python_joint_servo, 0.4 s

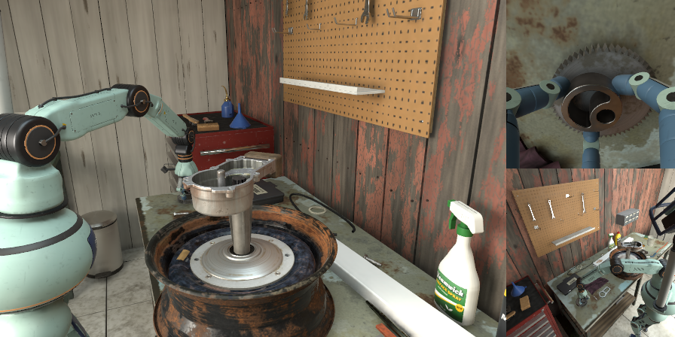R joints -38 74 50 -3 52 3, 517 420 39, 0 1 -100, 80 60 1, 48, tips 0 -30 146, 28 15 146, -29 17 146. Torso joints 318. Base. Camera 52 -1032 610, 45 84 -30, 88 -48 -3
arm.servo_j([-0.665, 1.289, 0.877, -0.052, 0.910, 0.051])
arm.gripper.move(0.048)
arm.move_thumb(0.000, -0.030, 0.146)
arm.move_index(0.028, 0.015, 0.146)
arm.move_middle(-0.029, 0.017, 0.146)
torso.move(0.318)
base.move(0.000, 0.000, 0.000)

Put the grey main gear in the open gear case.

arm.servo_j([-0.671, 1.291, 0.874, -0.049, 0.915, 0.398])
arm.gripper.move(0.033)
arm.move_thumb(0.000, 0.000, 0.130)
arm.move_index(-0.011, -0.005, 0.121)
arm.move_middle(0.010, -0.006, 0.121)
